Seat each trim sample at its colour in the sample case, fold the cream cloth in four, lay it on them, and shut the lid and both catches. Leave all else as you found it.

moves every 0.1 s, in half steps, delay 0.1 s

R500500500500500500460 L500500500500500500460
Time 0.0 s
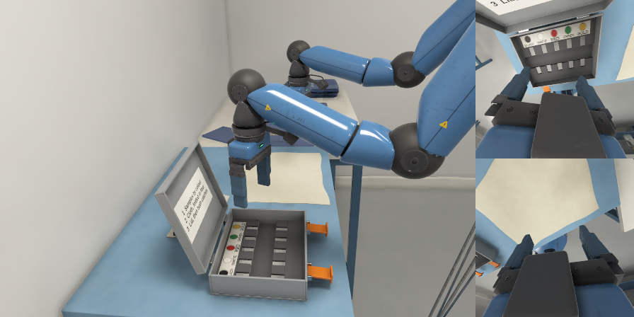C524 R546603544500600500552500586094e615555504 L503601425500600500552500586094e573567397

R506502496500500500460 L504502491500498500460
R514504489500500500460 L509508478501494503460
R527508482 L518518453502486505460
R537512474 L529528427502478505460
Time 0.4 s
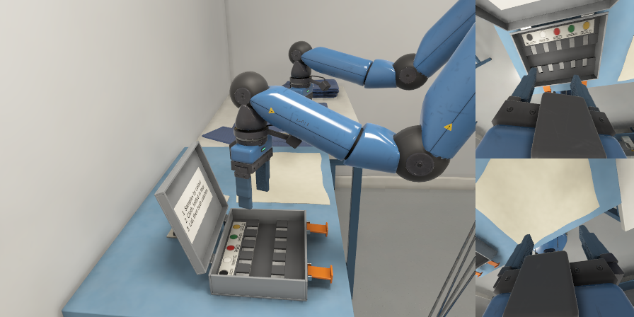C524 R549605542500600500552500586079e618558502 L505603420498600501547500588056e578569394

R547516467500500500466 L535534406501472507472
R556520463 L538538396502468510500
R561524458 L540542395502468510500
R563526458 L540542397501468507500
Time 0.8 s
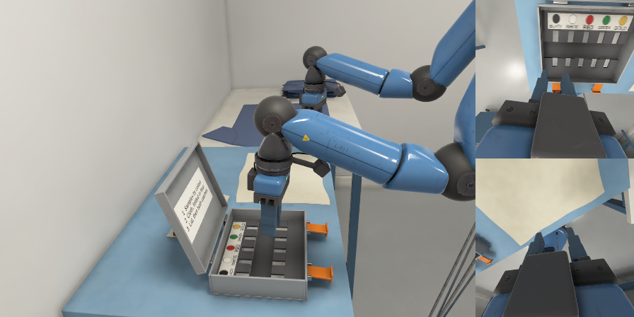C524 R561609534500600500552500586045e629566495 L513611398492600501525501597028e594574385

R560524460 L540540397501468507500
R551520465 L539540399500468509500
R541516471 L533536409500472509500
R534514477 L528530425501478507500
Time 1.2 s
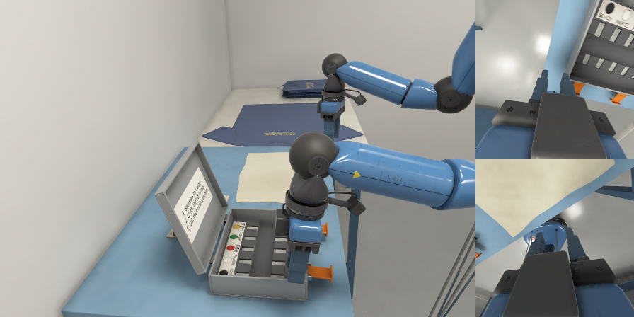C524 R572613526500600500552500586045e641571488 L521620377486599500502500600028e608575382

R526512484 L520520445500484504500
R519508489 L511512463498490504500
R510504494 L504508482499494502500
hold
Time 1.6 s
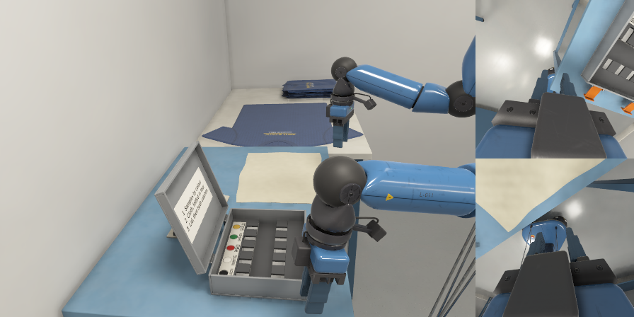C524 R576615523500600500552500586045e645573485 L525623368483599499493499600028e612575383

L500500500
hold
hold
B501499499
B505496496
